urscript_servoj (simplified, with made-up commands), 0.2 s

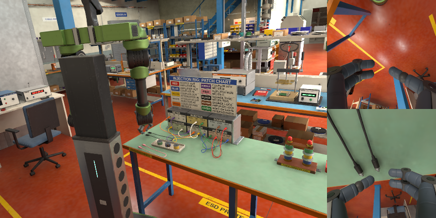R joints -31 2 80 -31 -49 -107, 498 12 35, 10 26 -96, -93 37 0, 27, tips 0 -22 129, 12 22 131, -12 22 130. L joints 2 -18 116 -43 -99 -68, 372 319 135, 25 11 -96, -42 91 0, 27, tips 0 23 129, 12 -21 131, -12 -21 131. Torso joints 816. Base. Camera -1069 -805 838, 88 35 -33, 34 -94 -9
right: servoj([-0.5472, 0.0345, 1.3976, -0.5352, -0.8584, -1.8732])
right: rq_move(200)
right: set_thumb([0.000, -0.022, 0.129])
right: set_index([0.012, 0.022, 0.131])
right: set_middle([-0.012, 0.022, 0.130])
left: servoj([0.0321, -0.3136, 2.0255, -0.7492, -1.7315, -1.1826])
left: rq_move(200)
left: set_thumb([0.000, 0.023, 0.129])
left: set_index([0.012, -0.021, 0.131])
left: set_middle([-0.012, -0.021, 0.131])
set_torso([0.816])
set_base([0.000, 0.000, 0.0000])

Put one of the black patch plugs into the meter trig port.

right: servoj([-0.5048, 0.0343, 1.3668, -0.4757, -0.7788, -1.9982])
left: rq_move(201)
left: set_thumb([0.000, 0.023, 0.130])
